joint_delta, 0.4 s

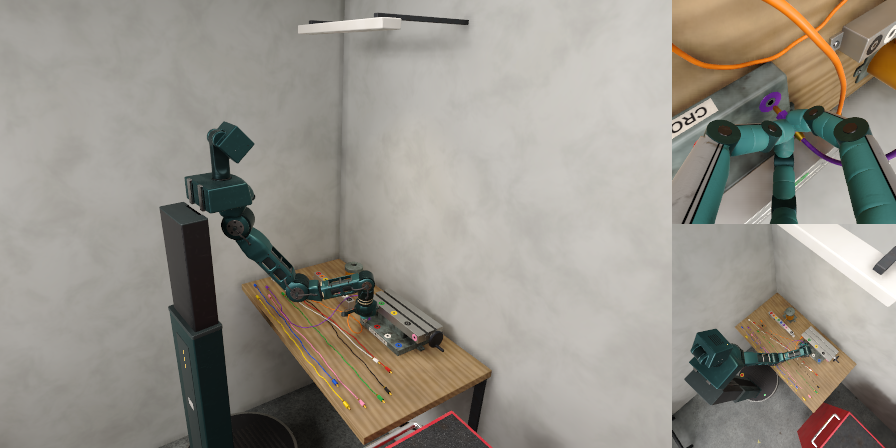R joints 39 32 73 4 -104 -76, 533 -232 917, 55 42 -72, 58 44 69, 0, tips 0 1 145, 10 5 150, -9 5 151. Torso joints 734. Base. Camera -559 -1320 1940, 59 71 -37, 77 -64 2

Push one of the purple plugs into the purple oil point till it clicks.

R497498487494516501547t500522482i460477457m541477455 B500500500
